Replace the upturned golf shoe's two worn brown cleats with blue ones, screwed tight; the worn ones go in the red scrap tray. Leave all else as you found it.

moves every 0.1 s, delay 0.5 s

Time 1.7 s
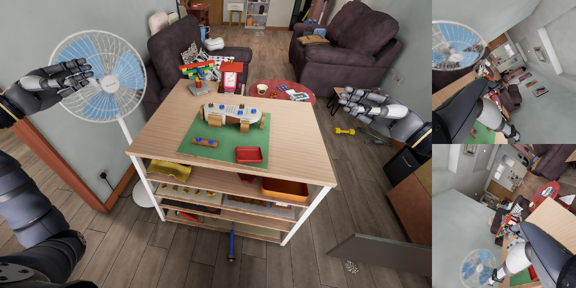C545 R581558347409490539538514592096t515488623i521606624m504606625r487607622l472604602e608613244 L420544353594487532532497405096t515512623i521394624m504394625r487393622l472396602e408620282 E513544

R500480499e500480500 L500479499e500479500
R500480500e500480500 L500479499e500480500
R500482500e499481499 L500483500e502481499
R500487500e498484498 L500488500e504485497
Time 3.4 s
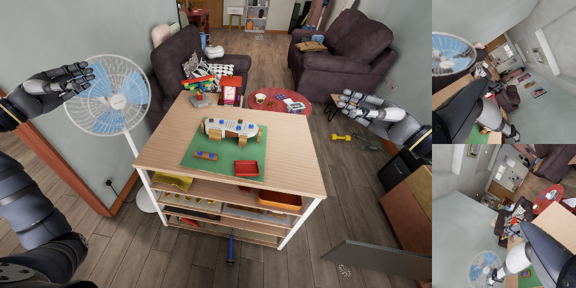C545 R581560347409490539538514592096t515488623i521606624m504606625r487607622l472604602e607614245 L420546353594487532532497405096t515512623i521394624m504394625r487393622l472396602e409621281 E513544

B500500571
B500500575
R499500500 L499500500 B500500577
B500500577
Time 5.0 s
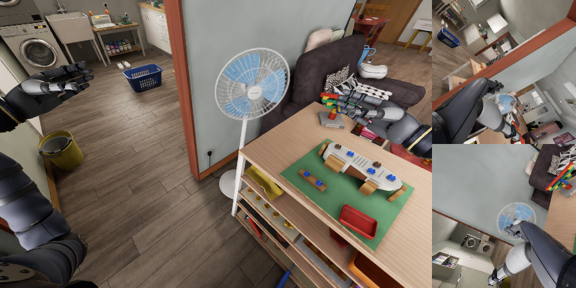C545 R581560347409490539538514592096t515488623i521606624m504606625r487607622l472604602e607614245 L419546353594487532532497405096t515512623i521394624m504394625r487393622l472396602e409621281 E513544

L502502507 B550500492
B557499490
B561499490
B561499491
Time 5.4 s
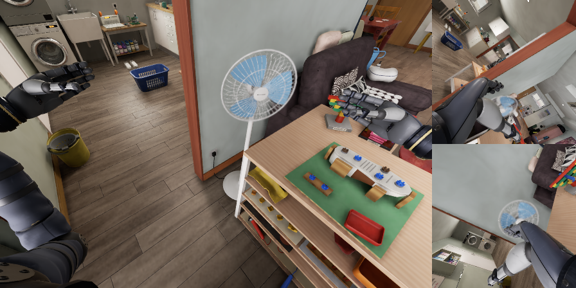C544 R581560347409490539538513592096t515488623i521606624m504606625r487607622l472604602e608614247 L419546354594487532532498405096t515512623i521394624m504394625r487393622l472396602e410621285 E513544

B557500493
B550500493
B541500493
B529500494
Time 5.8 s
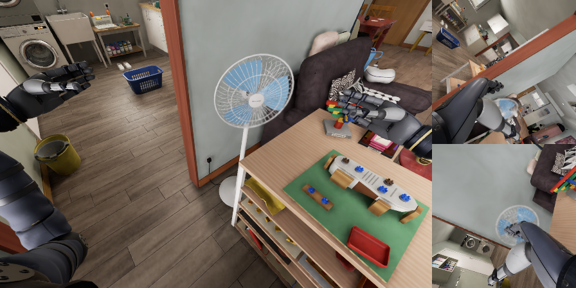C545 R581560347409490539538514591096t515488623i521606624m504606625r487607622l472604602e609614246 L420546353594487532532497405096t515512623i521394624m504394625r487393622l472396602e410621285 E513544

B516500497
hold
hold
hold
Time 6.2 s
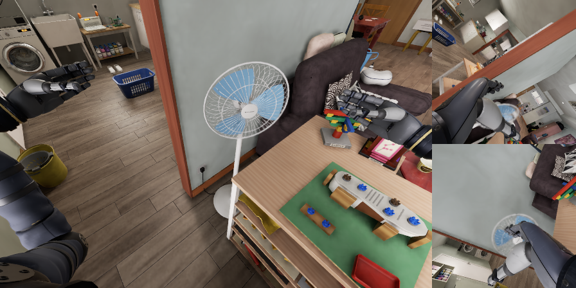C545 R581560347409490539538514591096t515488623i521606624m504606625r487607622l472604602e608614244 L420546353594487532531497405096t515512623i521394624m504394625r487393622l472396602e410621283 E513544

hold
hold
hold
hold
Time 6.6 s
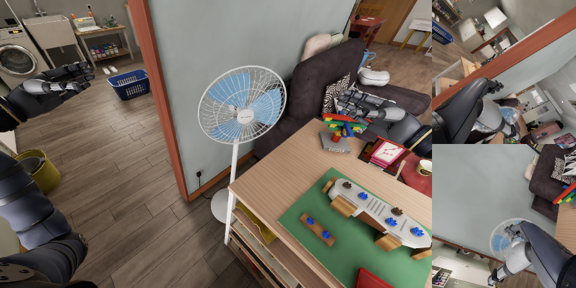C545 R581560347409490539538514592096t515488623i521606624m504606625r487607622l472604602e607614243 L420546353594487532531497405096t515512623i521394624m504394625r487393622l472396602e409621281 E513544

hold
E492501
E469503
E436505
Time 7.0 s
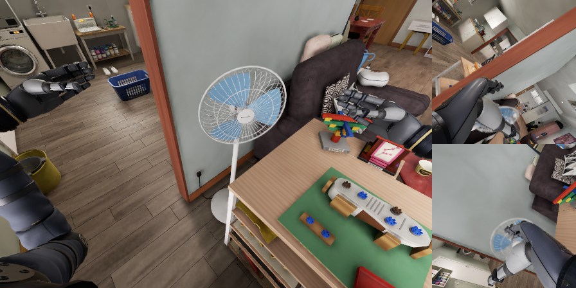C545 R581560347409490539538514591096t515488623i521606624m504606625r487607622l472604602e607614243 L420546353594487532532497405096t515512623i521394624m504394625r487393622l472396602e409621281 E513544

E403508
E379510
E370511
E376511
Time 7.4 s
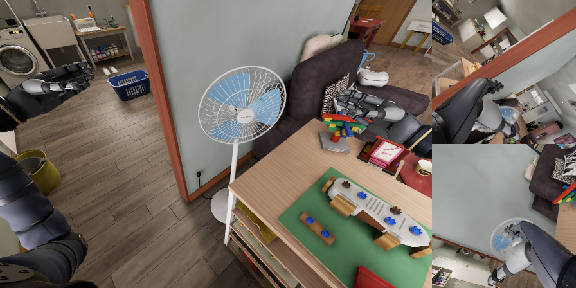C545 R579560349408490538536514592096t515488623i521606624m504606625r487607622l472604602e607614246 L417546352593487533533497406096t515512623i521394624m504394625r487393622l472396602e408621280 E512545

E398509
E433506
hold
hold
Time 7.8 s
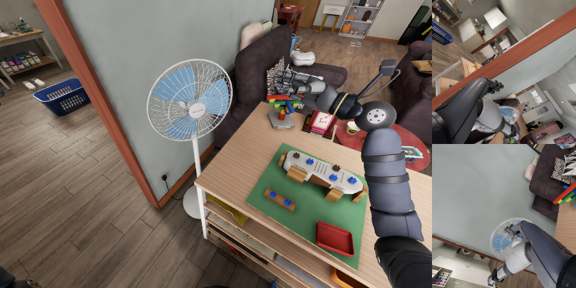C547 R524559371400490498496514599096t515488623i521606624m504606625r487607622l472604602e592613288 L375545310572487568568497427096t515512623i521394624m504394625r487393622l472396602e396620240 E488546

hold
hold
hold
hold
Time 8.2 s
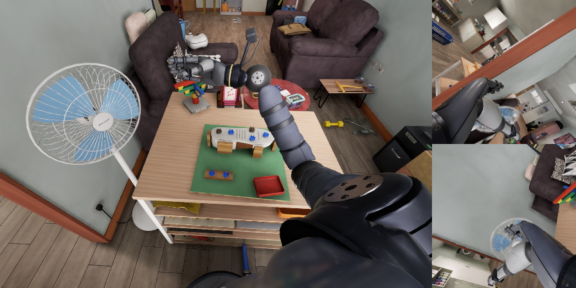C549 R465559370410490457456514589096t515488623i521606624m504606625r487607622l472604602e560612322 L354544253538487591592497461096t515512623i521394624m504394625r487393622l472396602e401619198 E464549

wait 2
Ri501500500r500487501l500497502
Ri502500500m501500500r500460494l502476507
Ri502500500m502500500r502439468l506444494
Rm502500500r503450451l507440465
Rr502476457l504463454
Rr501495479l501492467
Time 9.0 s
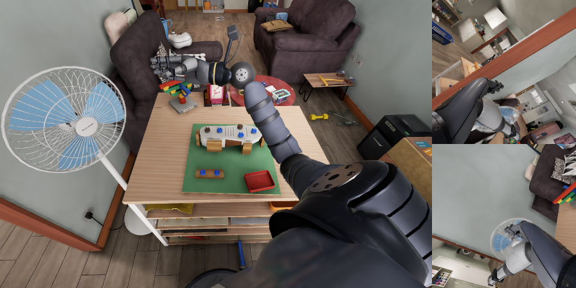C549 R461559369411490455454514588096t515488623i521606624m504606625r487606622l472604602e558612323 L353544249536487592593497464096t515512623i521394624m504394625r487393622l472396602e402619195 E463549

Rl500501486
Rt500501501i500497501m500498500r500501494l501501495
R501502501501501499500t500510501i500487501m500490500r500501495
R503504502503502497500t500512501i500486501m500488500
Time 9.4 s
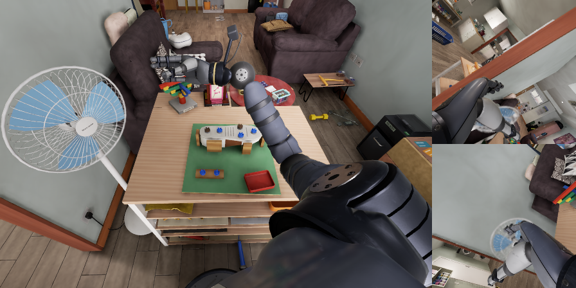C549 R461559369411490455454514588096t515488623i523606624m506606625r490541582l478540584e558612323 L353544249536487592593497463096t515512623i521394624m504394625r487393622l472396602e402619195 E463549

R505508504506503494500t500515501i501489500m500488500l500500499
R507511505508505491500t500513500i501490500m500488500
R508514506509506489500t500513500i500489500m500488500
R509516507511506488500t500513500i500489500m500488500
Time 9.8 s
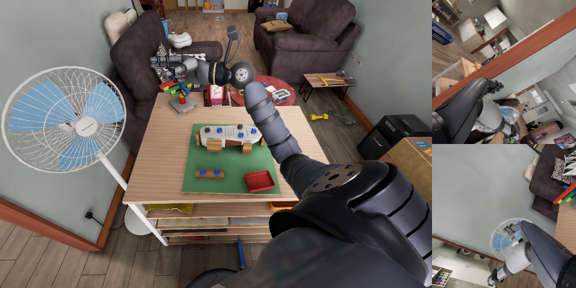C549 R461559369411491455454514588096t515489623i523604625m506605625r490540568l479539561e558612323 L353544249536487592593497463096t515512623i521394624m504394625r487393622l472396602e402619195 E463549

R509518508511507487500t500512500i500489500m500488500
R508517507511507487500t500510500i500490500m500488500
R508517507511507487500t500503500i500494500m500495500
R508517507511507487500t500502500i500496500m500495500
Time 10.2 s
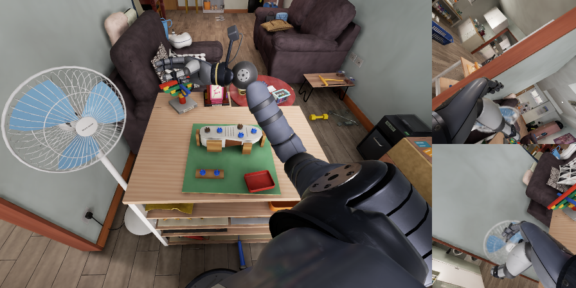C549 R464563371408504460461509592066t515507624i524586626m506588625r490540566l479539559e563610324 L353544249536487592593497463096t515512623i521394624m504394625r487393622l472396602e402619195 E463549

R509517507512507487500t500499500m500499500
R508517507512507487500t500509499i499494499m500495499r500500499l500500499
R508518507511507487500t500501500i500499500m500499500r500501500l501500500
R508518507511507487500t500501500i500501500r500500501l500500501
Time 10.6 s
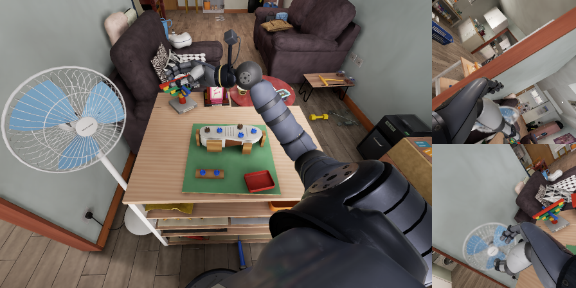C549 R467572375408528472471500596037t515520624i524573626m506573625r490540566l479539559e570607324 L353544249536487592593497463096t515512623i521394624m504394625r487393622l472396602e402619195 E463549

R507518507511507488500r500500501l500500501
R507518507511507488500
R507518506511507487500
R507518506511507487500
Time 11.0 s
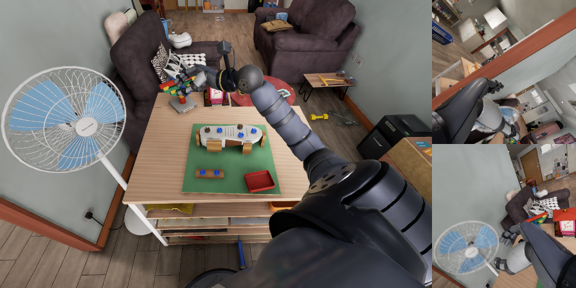C549 R471580379413549489481488597029t515524624i523568625m506570625r490540566l479539559e574605323 L353544249536487592593497463096t515512623i521394624m504394625r487393622l472396602e402619195 E463549

R507518507511507487500
R507519507512507487500
R507518507512507487500
R506518506511507487500
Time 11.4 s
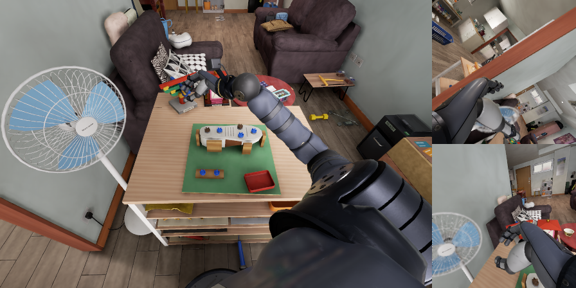C549 R475589383424565507487475596032t515523624i524570626m506570625r490540567l479539560e575606321 L353544249536487592593497463096t515512623i521394624m504394625r487393622l472396602e402619195 E463549

R506517505511507487500
R505516505511507487500
R504515505511507488500
R503514504512507488500
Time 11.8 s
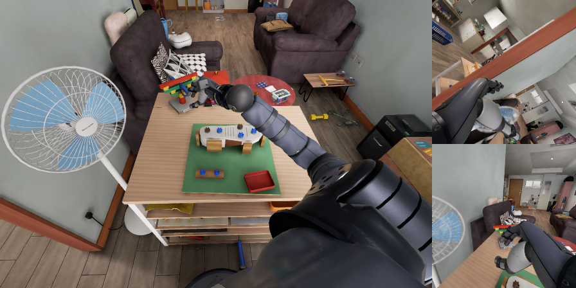C549 R479597387440575527491460591032t515523624i524570626m506570625r490540567l479539560e575609319 L353544249536487592593497463096t515512623i521394624m504394625r487393622l472396602e402619195 E463549

R503513503512507487500
R502512503511507487500
R503514504507507488500
R504516505502507490500e491503501
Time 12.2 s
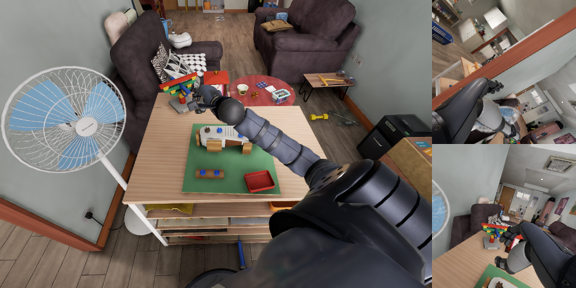C549 R482605390459579545491447585032t515523624i524570626m506570625r490540567l479539560e572612316 L353544249536487592593497464096t515512623i521394624m504394625r487393622l472396602e402619195 E463549

R504518507495506493500
R505519508487505497500
R505519508483505498500
R505517507482505499500
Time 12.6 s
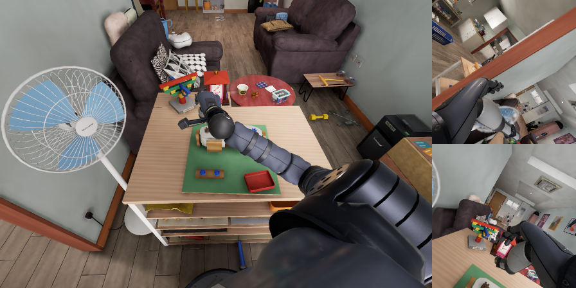C549 R484611392479576561488436576032t515523624i524570626m506570625r490540567l479539560e567616314 L353544249536487592593497464096t515512623i521394624m504394625r487393622l472396602e402619195 E463549

R503515506482505499500
R503514506482505499500
R502513506482505498500
R502513505482505498500
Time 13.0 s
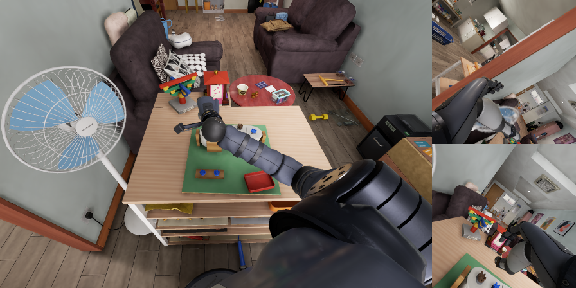C549 R486619395492584553490446584032t515523624i524570626m506570625r490540567l479539560e563616317 L353544249536487592593497464096t515512623i521394624m504394625r487393622l472396602e402619195 E463549

R502512504484504499500
R501510504486504499500
R501507503489503499500
R501504501492502499500
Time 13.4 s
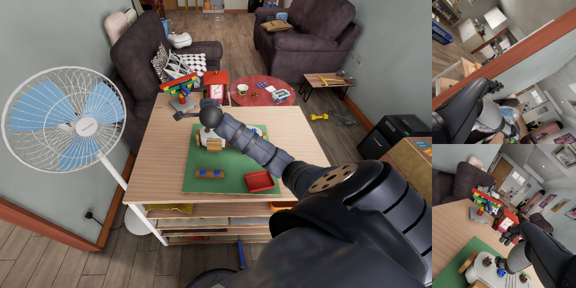C549 R488626397496596529496471596032t515523624i524570626m506570625r490540567l479539560e556615321 L353544249536487592593497464096t515512623i521394624m504394625r487393622l472396602e402619195 E463549

R500503500495501500500
hold
hold
hold
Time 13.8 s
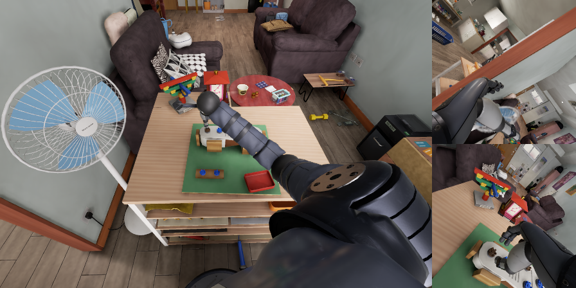C549 R489631397499600506502494600032t515523624i524570626m506570625r490540567l479539560e549613325 L353544249536487592593497464096t515512623i521394624m504394625r487393622l472396602e402619195 E463549

hold
R501500500
R501500501
R501500501
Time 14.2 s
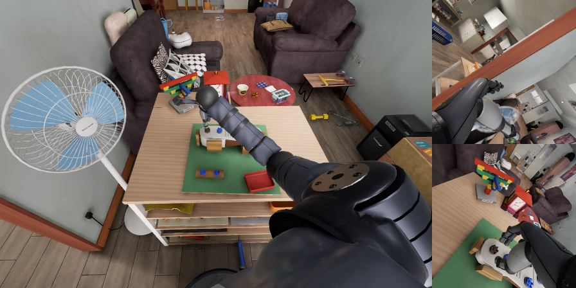C549 R489632397499600500503500600032t515523624i524570626m506570625r490540567l479539560e548612326 L353544249536487592593497464096t515512623i521394624m504394625r487393622l472396602e402619195 E463549

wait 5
R500500500500521499500e482500502
R500500500500542499500
R498499500501550500500
R498500499500549500500
R500499499500544499500
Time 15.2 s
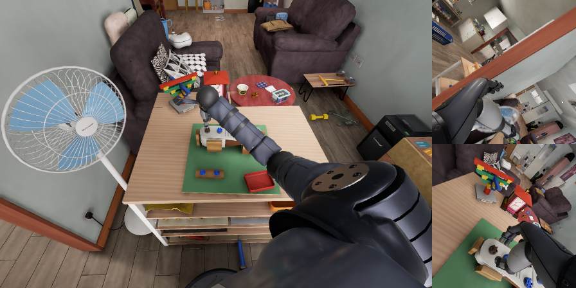C549 R489633398499600500503500600032t515523624i524570626m506570625r490540567l479539560e548612326 L353544249536487592593497463096t515512623i521394624m504394625r487393622l472396602e402619195 E463549

R501498501500539499500e455486500
R500500501500533500500e452488493
R499503499500521500500
R499506500500511499500
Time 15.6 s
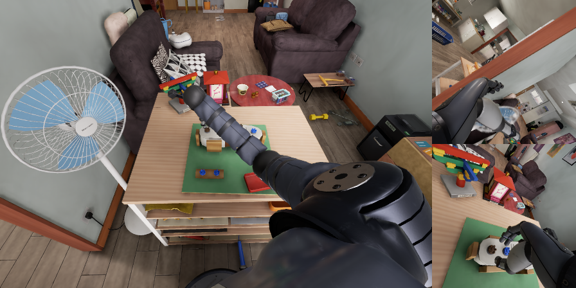C549 R489633398499600500558500582032t515523624i524570626m506570625r490540567l479539560e530611327 L353544249536487592593497464096t515512623i521394624m504394625r487393622l472396602e402619195 E463549

R500508503500510499500
R500511504500513500500
R500512505500515500500
R499512504500513500500
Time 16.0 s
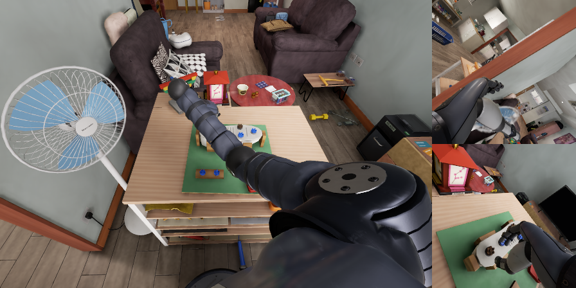C549 R489633398499600500592501540032t515523624i524570626m506570625r490540567l479539560e512606325 L353544249536487592593497464096t515512623i521394624m504394625r487393622l472396602e402619195 E463549

R499511503500509500500
R500512502501505500500
R501512500
R500511500
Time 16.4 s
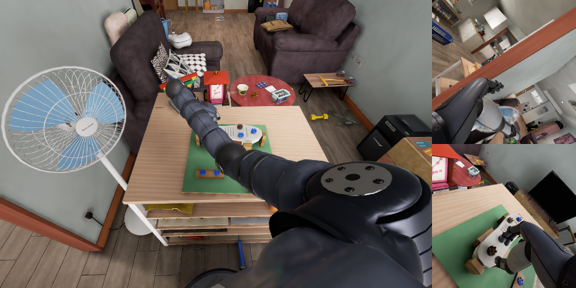C549 R489637399500600500597500523032t515523624i524570626m506570625r490540567l479539560e508601327 L353544249536487592593497464096t515512623i521394624m504394625r487393622l472396602e402619195 E463549

R500509500
R500506500
R500503500
hold
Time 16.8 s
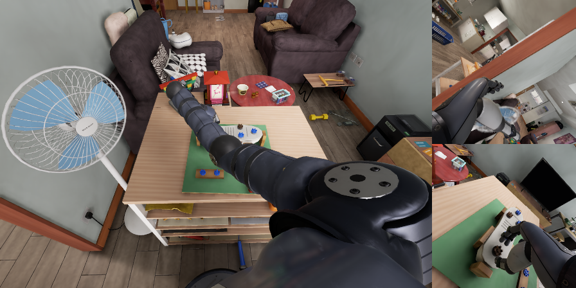C549 R489642400501600501599499511032t515523624i524570626m506570625r490540567l479539560e506598328 L353545249536487592593497464096t515512623i521394624m504394625r487393622l472396602e402619195 E463549

hold
R500501500
R500502500
hold
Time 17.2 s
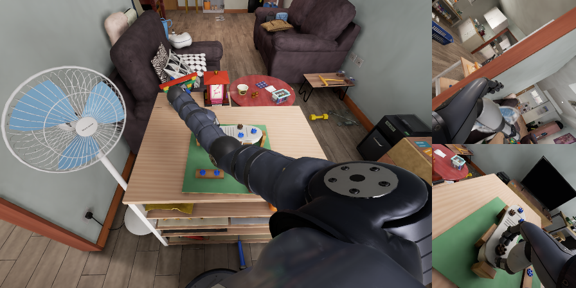C549 R489646400500600501599499511032t515523624i524570626m506570625r490540567l479539560e506598328 L353545249536487592593497464096t515512623i521394624m504394625r487393622l472396602e402619195 E463549

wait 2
R501498500m501501500
R501496499t500504500i500495500m501496500
Rt500512500i500488500m500488500
R501499500t500509498i500496499m499496499r500500499l500500499
Rt500501500i500498500m500498500
